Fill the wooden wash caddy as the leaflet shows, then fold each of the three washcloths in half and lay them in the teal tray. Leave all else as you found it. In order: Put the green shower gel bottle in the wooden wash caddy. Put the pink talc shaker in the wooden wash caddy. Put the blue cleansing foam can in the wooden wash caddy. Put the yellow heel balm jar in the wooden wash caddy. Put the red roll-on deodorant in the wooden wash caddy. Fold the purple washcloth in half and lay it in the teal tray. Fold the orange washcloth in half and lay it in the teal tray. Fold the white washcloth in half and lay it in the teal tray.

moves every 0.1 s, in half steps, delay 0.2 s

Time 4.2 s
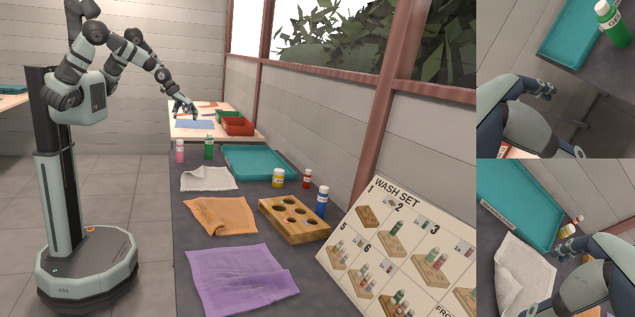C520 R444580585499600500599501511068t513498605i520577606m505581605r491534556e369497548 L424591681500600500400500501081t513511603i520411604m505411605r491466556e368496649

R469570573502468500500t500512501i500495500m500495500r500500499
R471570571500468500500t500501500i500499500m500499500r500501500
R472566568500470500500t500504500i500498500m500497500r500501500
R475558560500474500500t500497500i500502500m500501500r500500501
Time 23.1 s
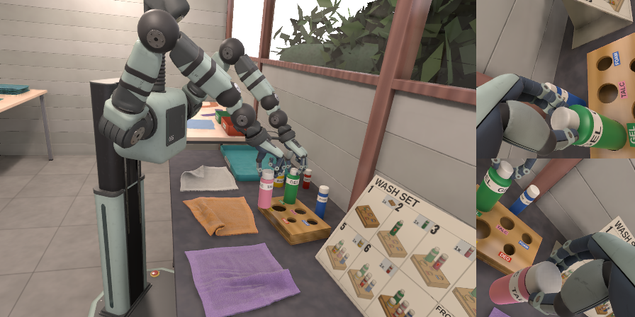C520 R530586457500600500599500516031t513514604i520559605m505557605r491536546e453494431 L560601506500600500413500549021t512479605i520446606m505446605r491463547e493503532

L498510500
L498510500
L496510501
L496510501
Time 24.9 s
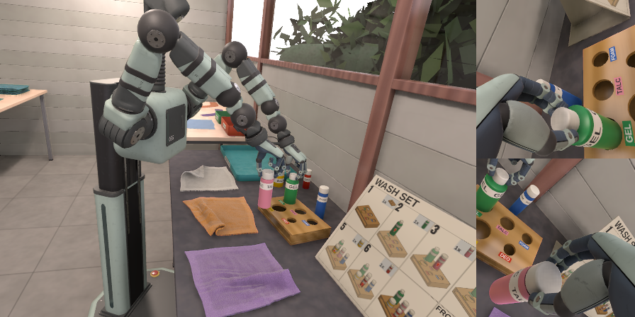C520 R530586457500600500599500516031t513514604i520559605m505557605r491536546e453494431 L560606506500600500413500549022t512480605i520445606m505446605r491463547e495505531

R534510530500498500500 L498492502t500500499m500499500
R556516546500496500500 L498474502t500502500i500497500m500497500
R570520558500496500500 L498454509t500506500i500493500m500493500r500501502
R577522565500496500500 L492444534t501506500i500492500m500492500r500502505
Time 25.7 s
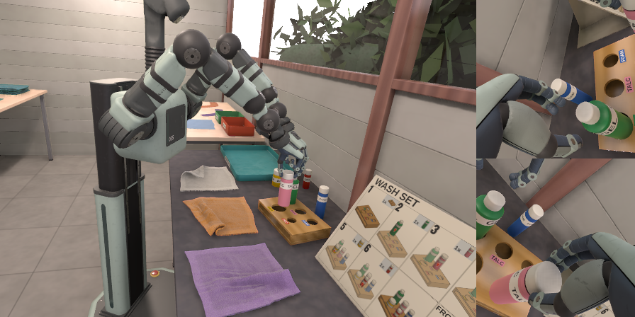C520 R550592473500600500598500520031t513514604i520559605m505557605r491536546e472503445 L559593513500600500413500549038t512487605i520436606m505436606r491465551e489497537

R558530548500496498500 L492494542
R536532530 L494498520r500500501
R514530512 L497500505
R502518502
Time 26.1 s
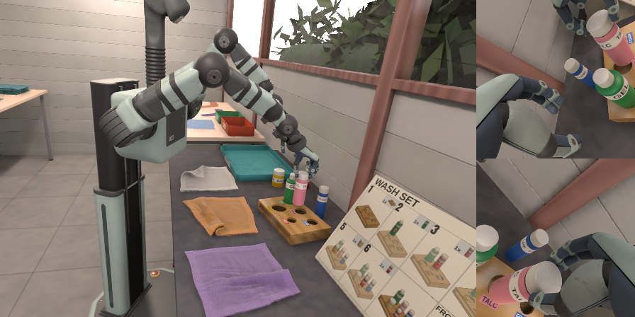C520 R567599487500600500597500523031t513514604i520559605m505557605r491536546e485518457 L557589528500600500412500548038t512486605i520435606m505436606r491466555e486493547

L498500498
R498500498
hold
hold
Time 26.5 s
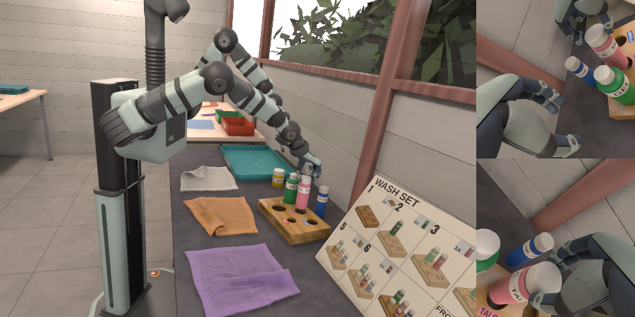C520 R568602487500600500597500523031t513514604i520559605m505557605r491536546e486519457 L557589528500600500412500548038t512486605i520435606m505436606r491466555e486493547

R497504494
R498506490
R498506490
R499508494t501523495m500489495
R498512498
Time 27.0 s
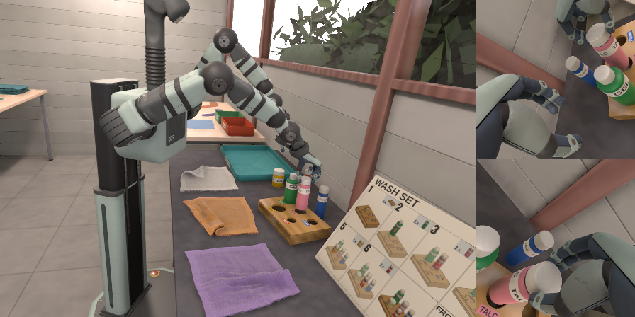C520 R568602486500600500597500523031t513514604i520559605m505557605r491536546e486520456 L557589528500600500412500548038t512486605i520435606m505436606r491466555e486493547

R498512500
R496510501
R498510500
R498512500
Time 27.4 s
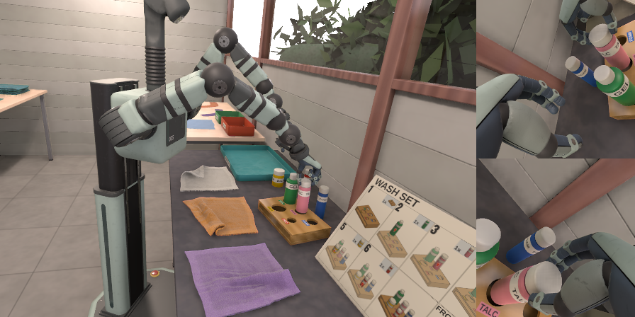C520 R568605486500600500597500523032t513514605i520558605m506557605r491536546e486521456 L557589528500600500412500548038t512486605i520435606m505436606r491466555e486493547

R498512498
R498512498
R498512500
R498512500
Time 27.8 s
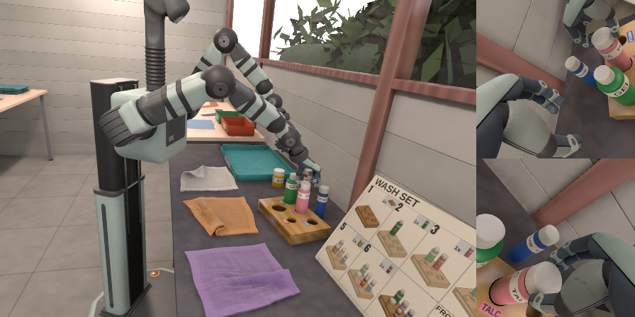C520 R568607486500600500597500523032t513513605i520558605m506557605r491536546e487522456 L557589528500600500412500548038t512486605i520435606m505436606r491466555e486493547

R498510500
R498510500
R498512498
R498512498
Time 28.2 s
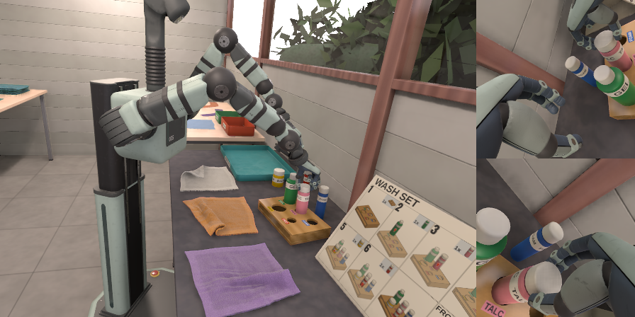C520 R568609486500600500597500523032t513513605i520558605m506557605r491536546e488523456 L557589528500600500412500548038t512486605i520435606m505436606r491466555e486493547

R498512500
R498512500
R498512500
R498510500
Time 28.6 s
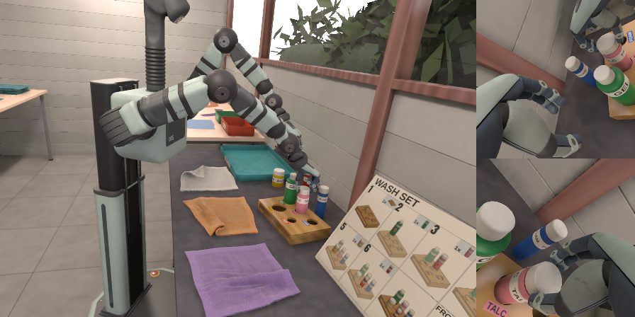C520 R568612486500600500597500523032t513513605i520558605m506557605r491536546e488525456 L557589528500600500412500548038t512486605i520435606m505436606r491466555e486493547

R498500498
R496500499
hold
hold
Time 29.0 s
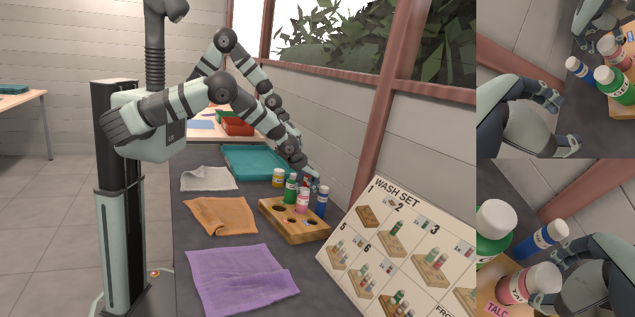C520 R568612485500600500597500523032t513513605i520558605m506557605r491536546e489525456 L557589528500600500412500548038t512486605i520435606m505436606r491466555e486493547

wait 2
R498500500t502518497i499491498m500492498 Lt500501500i500499500m500499500
Rt501506499i500497499m500497499 Lt500504500i500495500m500495500
R498498500t500499500i500501500m500501500 Lt500508500i500492500m500492500
hold
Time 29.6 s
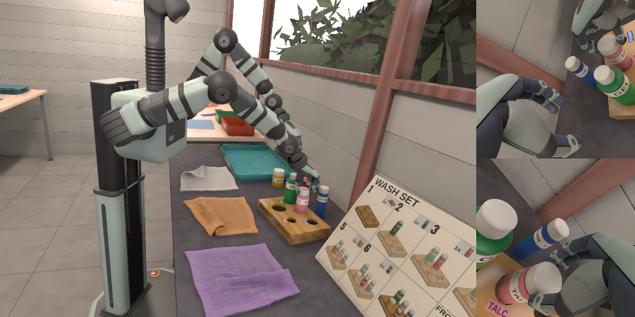C520 R568612486500600500597500523032t513513605i520558605m506557605r491536546e489525456 L557589528500600500412500548041t512488605i520434606m505434606r491466555e486493547

R498496500i500501500m500501500
R498492498t499500500i500501500 L500502498
R498478498t500498500i500503500m500503500 L512504486m500499500
R495460497t500495500i500507500m500509500r500499503 L529508470
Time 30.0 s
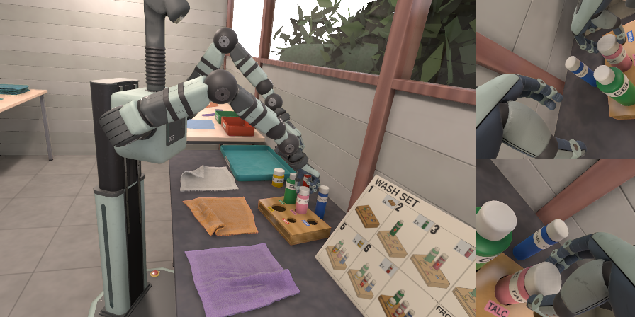C520 R568612486500600500597500523036t513511605i520560605m506559605r491536546e488525456 L557589528500600500412500548054t512494605i520428606m506428606r491466555e486493547

R484446479498502500500t500495500i500509500m500510500r500498505 L548512452
R470442459498504500500t500498500r500498506 L559518438
R456456439500506500500t500501500r500499505 L565518433500502500500
R447474425500508500500r500500504 L568518430
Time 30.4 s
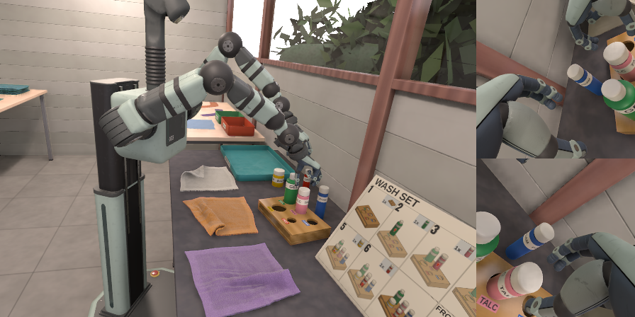C520 R565601481500600499598500522050t512507605i520569605m506569605r492534551e483516453 L567592518500600500412500548055t512494605i520427606m506427606r491466555e493499542

R442484421500508500500 L568518432
R445486423500506500500 L565520435
R448486429500506500500 L555530445
R455488437500506500500 L539540460
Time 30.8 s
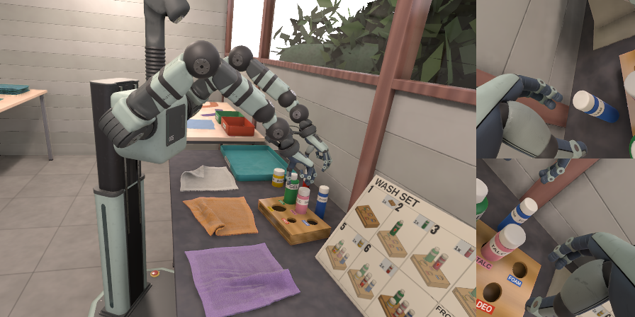C520 R553596465501600499599500517049t513508605i520570605m506570605r492534555e474506442 L582596503499600500413499549055t512494605i520427606m506427606r491466555e504511535

R467492455500504500500 L522540477
R476494472500504500500 L507532493
R487498486 L500518500
hold
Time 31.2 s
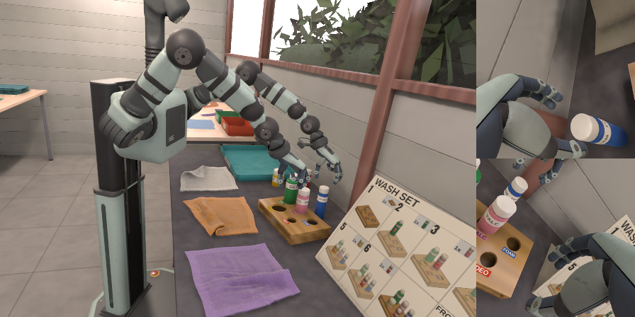C520 R546594454501600500599499513049t513508605i520570605m506570605r492534555e467502435 L588604497500600500413500549055t512494605i520427606m506427606r491466555e509520532

hold
hold
hold
hold
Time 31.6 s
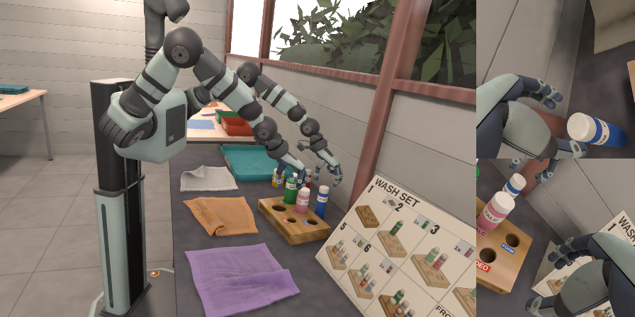C520 R546594454501600500599499513049t513508605i520570605m506570605r492534555e467502434 L588605498500600500413500549055t512494605i520427606m506427606r491466555e510521532

R498500502
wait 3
L498512502t500497500i500502500m500504500
L497524505t500495500i500503500m500505500
L497534505m500505500
L498538502t500496500i500504500m500506500
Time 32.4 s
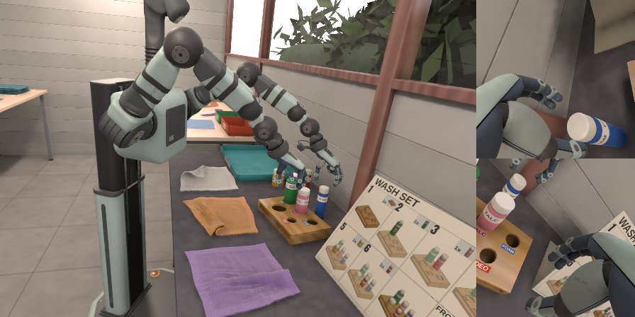C520 R546593454501600500599499513049t513508605i520570605m506570605r492534555e467502435 L588605498500600500413500549054t512494605i520428606m506428606r491466555e510521532

L500530500t500496500i500504500m500506500
L498522500t500496500i500504500m500506500
Lt500496500i500505500m500506500
Lt500496500i500506500m500506500
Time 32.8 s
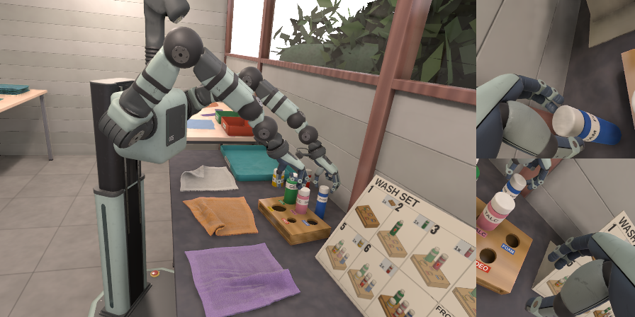C520 R546594454501600500599499513049t513508605i520570605m506570605r492534555e467502435 L589613498500600500413500549041t513488605i520433606m505436606r491466555e512526531

Lt500496500i500506500m500506500
Lt500496500i500507500m500506500
Lt500501500i500507500m500501500
Li500507500m500500499
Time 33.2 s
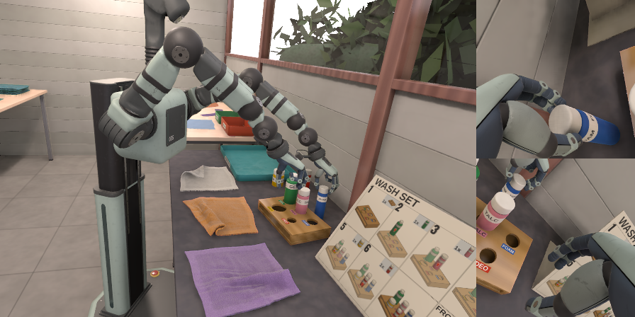C520 R546593454501600500599499513049t513508605i520570605m506570605r492534555e467502435 L588614498500600500413500549032t513485605i520439606m505442606r491466555e512526531

L498502500t500493499i499503499m500505498
Lt501483497i499505498m499508497r500500498
hold
Lt501483497i499506498m500508498r500500497
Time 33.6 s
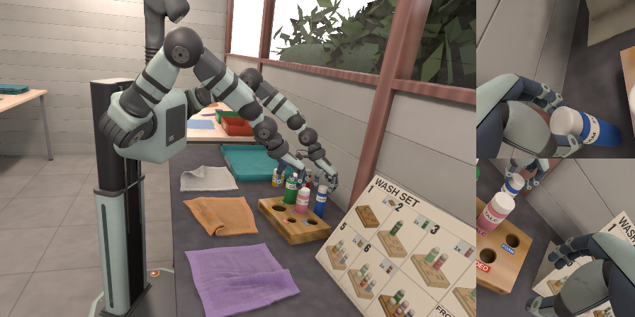C520 R546593454501600500599499513049t513508605i520570605m506570605r492534555e467502435 L588614498500600500413500549030t512486605i520444606m506444605r491466555e512526531

Lt501483496i499507498m500508497
Li499508498m500509497r500500498
Lt501482496r500500498
R496500499 L500498500r500500498
R487492486 L503480493r500500498
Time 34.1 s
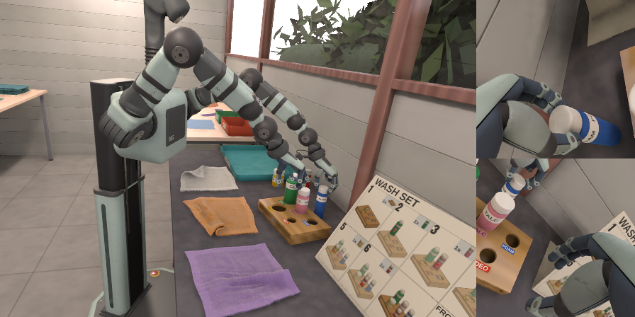C520 R546593454501600500599499513049t513508605i520570605m506570605r492534555e467502435 L588614498500600500413500549027t513484605i520444605m505444605r491466552e512526531

R476482468500502500500 L509462484500498500500t501481495m500510496r500499498
R462470448500506500500 L525458459500494500500i498509497r500499498
R453462434500506500500 L538462434500492500500t501479495r500499498
R453464434500506500500 L528464421500490500500t502478494i498510497m499512495
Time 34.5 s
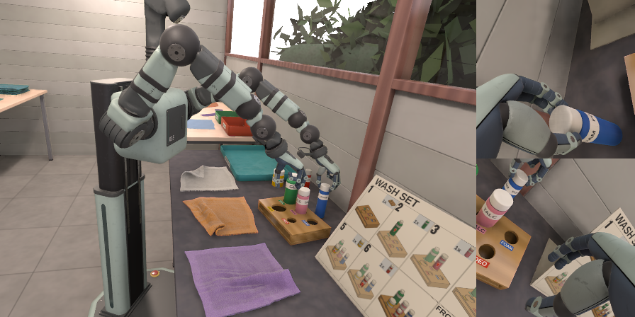C520 R543592451501600499599500512049t513508605i520570605m506570605r492534555e464500432 L590610496500600500413500549027t513484604i520444606m505444606r491466549e511525531

R458468441500506502500 L501462420500488498500t502477494r500499499
R467474457 L457464435500490498500
R479482474500502500500 L423470458500490498500r500499499
R488492488 L413478472500492500500e450432483
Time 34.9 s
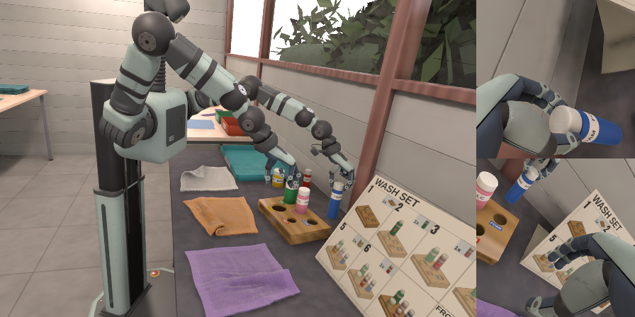C520 R533583435500600500600500507049t513508605i520570605m506570605r492534555e448495424 L594600479500600500409500541027t513484604i520444605m505445605r491465547e509529522

L423490480500494500500e463448497
L451510489e486476503
Re501504496 L477524494e503500506
L494518499e509508504
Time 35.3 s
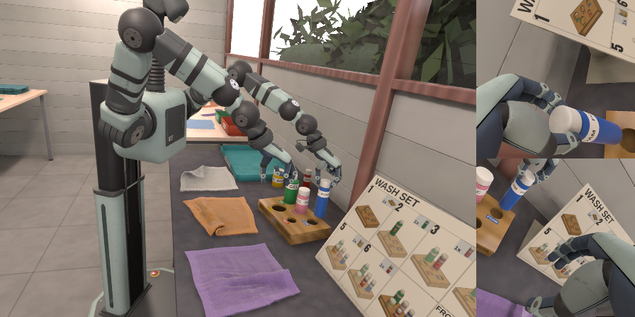C520 R531581433500600500600500506049t513508605i520570605m506570605r492534555e446495423 L579596473500600500407501536027t513484604i520444605m505445605r491464547e501519519

Le504504501
hold
hold
L496502501
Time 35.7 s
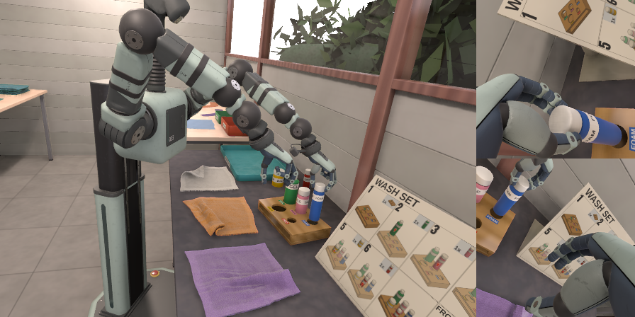C520 R531581433500600500600500506049t513508605i520570605m506570605r492534555e447495422 L576600472500600500407500536027t513484604i520444605m505445605r491464547e501519520

L496506501
L494508501502500502500e507506503
L494510503t501477494i499510497e511508506
L498510502e507506505
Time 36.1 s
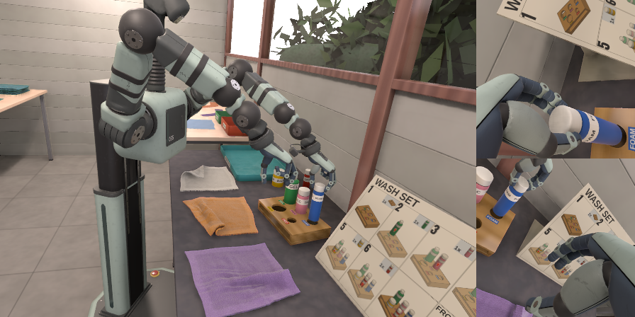C520 R531581433500600500600500506049t513508605i520570605m506570605r492534555e447495422 L576600472500600500407500536027t513484604i520444605m505445605r491464547e502519520

L498510502e506506501
L498510502
L498512502
L498512500
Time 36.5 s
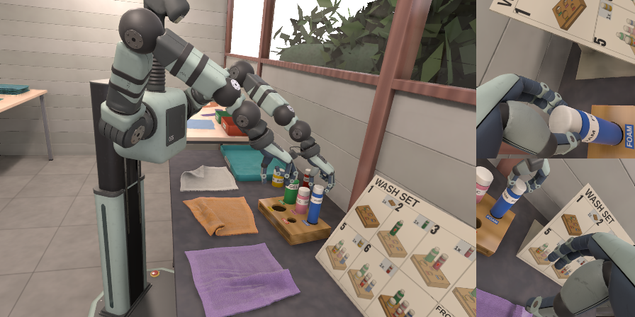C520 R531581433500600500600500506049t513508605i520570605m506570605r492534555e447495422 L575602472500600501407499536027t513484604i520444605m505445605r491464547e503520521

L498510500
L498510502
L498510502
L498510502
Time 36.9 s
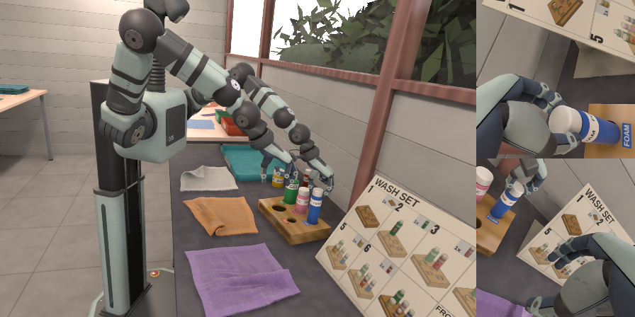C520 R531581433500600500600500506049t513508605i520570605m506570605r492534555e447495422 L575604472499600501407499536027t513484604i520444605m505445605r491464547e504521520

L498510500
L498512500e507508505
L498512502e512510508
L498510502e509508506
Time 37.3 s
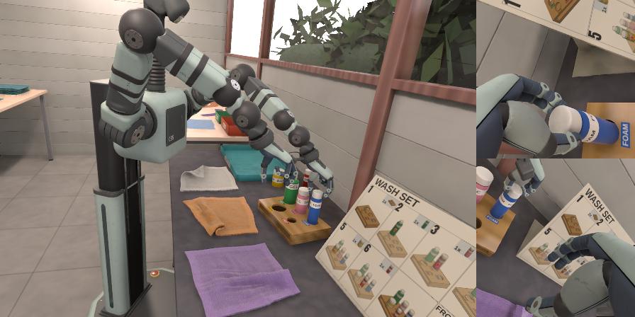C520 R531581433500600500600500506049t513508605i520570605m506570605r492534555e447495422 L575607472499600501407499536027t513484604i520444605m505445605r491464547e504523520

L498510500
L498510500
L498512500
L498512502t500477494
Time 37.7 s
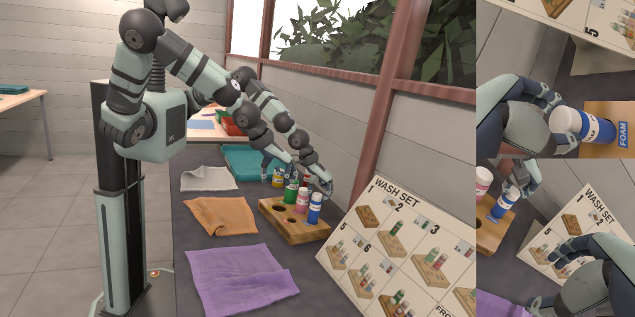C520 R531581433500600500600500506049t513508605i520570605m506570605r492534555e447495422 L575609472499600501407499536027t513484604i520444605m505445605r491464547e506525521

L498500502
hold
hold
hold
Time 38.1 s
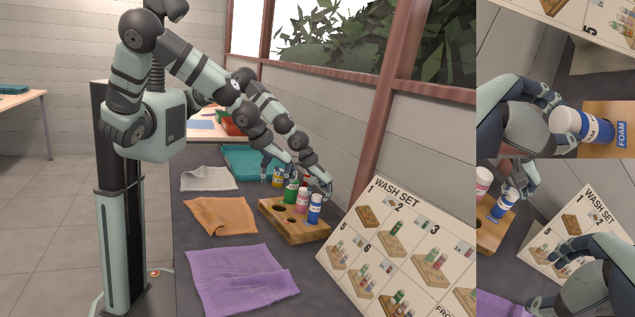C520 R531581433500600500600500506049t513508605i520570605m506570605r492534555e447495422 L575610472500600501407499536027t512484604i520444605m505445605r491464547e506525521

hold
hold
Lt501481495i499508498m500510496
L498498500t500492499i500503500m500504499
Lt500501500i500499500m499500500
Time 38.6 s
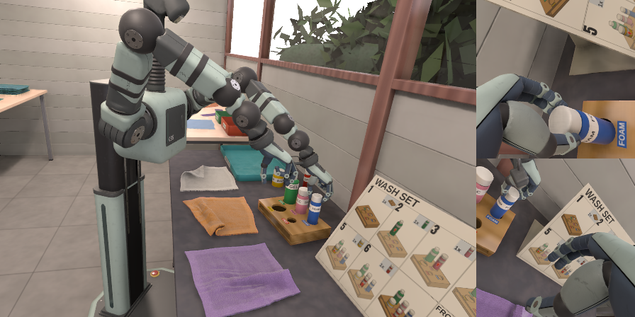C520 R531581433500600500600500506049t513508605i520570605m506570605r492534555e447495422 L575610472499600501407499536027t512484604i520444605m505445605r491464547e506525521

L498498502m500499500
L498498502
L498492502t500500499i500499500m500499500
L498474502t500502500i500498500m500498500
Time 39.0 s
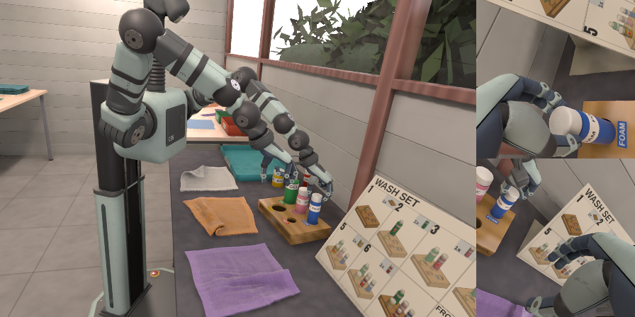C520 R531581433500600500600500506049t513508605i520570605m506570605r492534555e447495422 L575609472499600501407499536031t512486605i520442605m505443606r491464547e506525521

L500458508t500505500i500493500m500493500r500501502
L507458535t501507500i500490500m500489499r500501504
L513468567t501508500i500488500m500488500r500501504
L519492588t501509500i500489500m500488500r500501505
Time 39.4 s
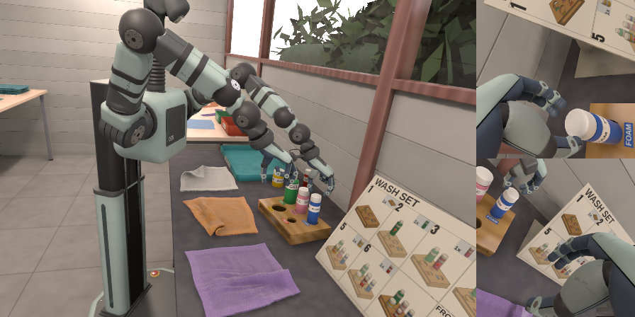C520 R531581433500600500600500506049t513508605i520570605m506570605r492534555e447495422 L576602475500600501407499536042t512490604i520436605m505436605r491465549e505520524

L522514596498500498500t500510500i500489500m501489500r500501504
L521526600t500509500i500491500m501491500r500501504
L517526601t500504500
L507524600m500497500
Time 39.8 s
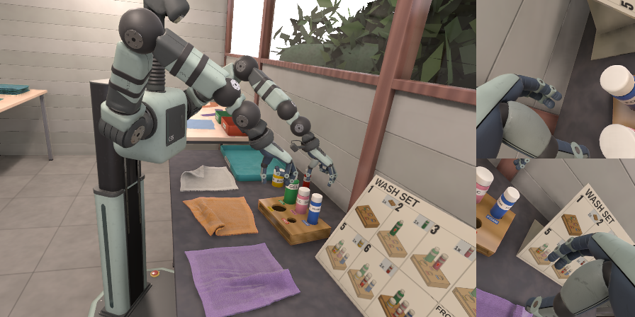C520 R531581433500600500600500506049t513508605i520570605m506570605r492534555e447495422 L581603495500600500407500536067t512502604i520422606m505422605r491466554e508515537

L497524600
L486524598
L478522598
L467520596
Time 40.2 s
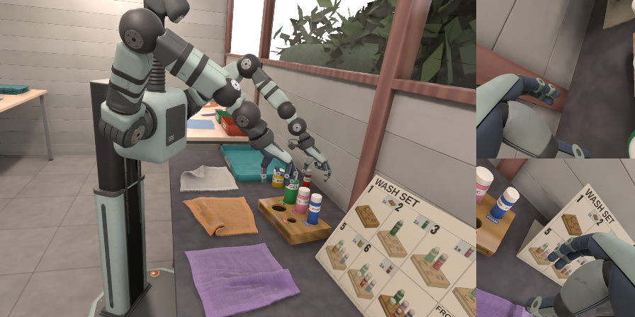C520 R531581433500600500600500506049t513508605i520570605m506570605r492534555e447495422 L581608514500600500407500536071t512503604i520419606m506419606r491466555e510514547

L459520593
L452520593
L450518591
L450518591
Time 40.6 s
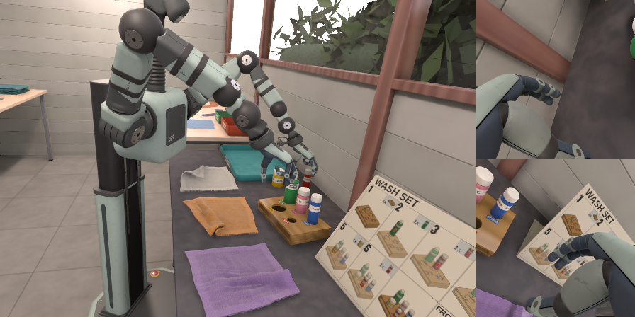C520 R531581433500600500600500506049t513508605i520570605m506570605r492534555e447495422 L574612535500600500407500536071t512503604i520419606m505419605r491466555e508511561

L452518589
L453518582
L459516573498500500500
L470512555
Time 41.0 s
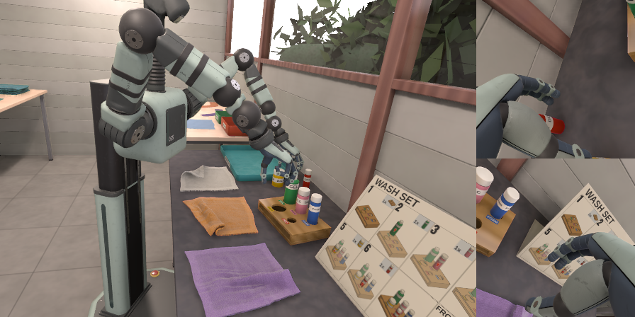C520 R531581433500600500600500506049t513508605i520570605m506570605r492534555e447495422 L563616554500600500407500536071t512503604i520419606m505419605r491466555e504510576

L478510537
L489506518
hold
hold
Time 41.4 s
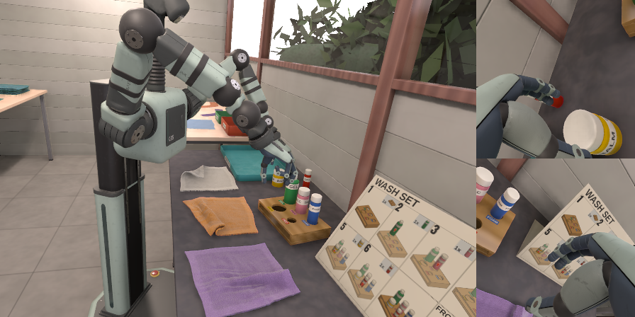C520 R531581433500600500600500506049t513508605i520570605m506570605r492534555e447495422 L557618565500600499407500536071t512503604i520419606m505419605r491466555e500510586

hold
L496510501t500498500i500501500m500501500
L496520503t500495500i500504500m500505500
L496532503t500495500
L498536500t500495500i500504500m500505500
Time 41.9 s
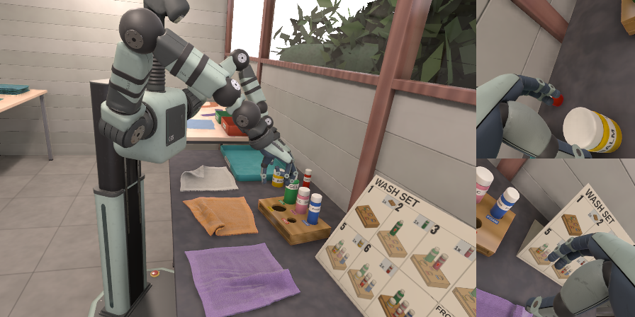C520 R531581433500600500600500506049t513508605i520570605m506570605r492534555e447495422 L557619565500600500407500536070t512502604i520420606m505419605r491466555e500511587

L500530500t500495500i500504500m500505500
L498520500t500495500i500504500m500505500
L498510500500500498500t500495500i500504500m500505500
Lt500496500i500504500m500505500
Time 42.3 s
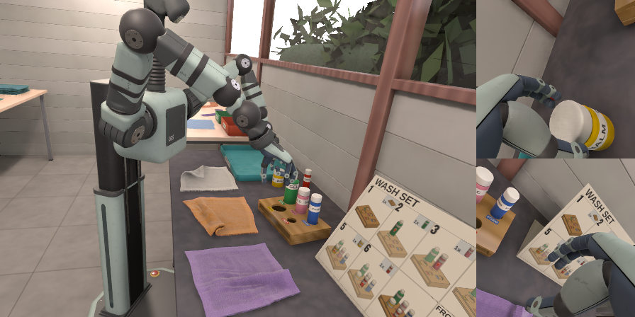C520 R531581433500600500600500506049t513508605i520570605m506570605r492534555e447495422 L557626566500600500407500536058t513496605i520425606m505426605r491466555e504516587

Lt500496500i500504500m500505500
L498500498t500501500i500504500m500505500
Li500505500m500505500
Li500505500m500500499
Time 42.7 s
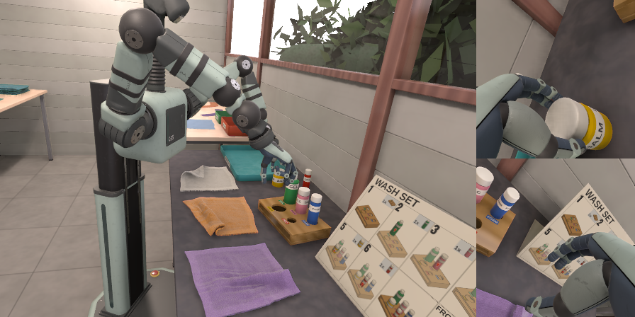C520 R531581433500600500600500506049t513508605i520570605m506570605r492534555e447495422 L557627566500600500407501536047t513491605i520431606m505432606r491466555e505517588

Li500505500
Li500501500m500501500
L498502500500500502500t501490499i499504499m500505499r500500499
Lt501482498i499507498m500509498r500500498
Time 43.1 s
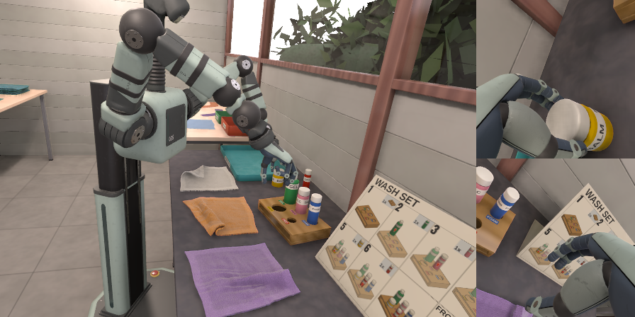C520 R531581433500600500600500506049t513508605i520570605m506570605r492534555e447495422 L557627565500600500407501536047t512494604i520435606m505433605r491466555e505517587

L498502500t501476497i499511498m500511497r500500497
Lt501478497
Lt501477496i499512498m500511497r500500498
L498498498r500500498
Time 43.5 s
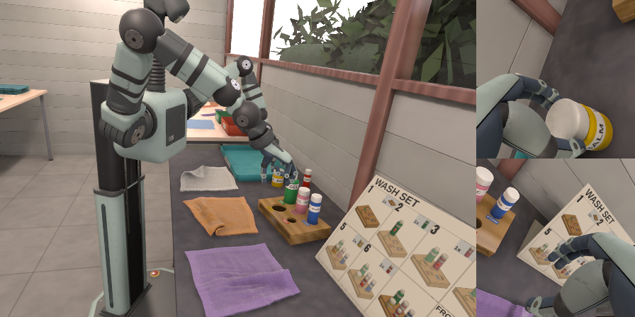C520 R531581433500600500600500506049t513508605i520570605m506570605r492534555e447495422 L557627565499600500407500536043t513491604i520435605m505436605r491466553e505517587

L495480495r500500498
L491460487500502500500
L479446465500504500500t502478496r500499498
L466440441502508500500
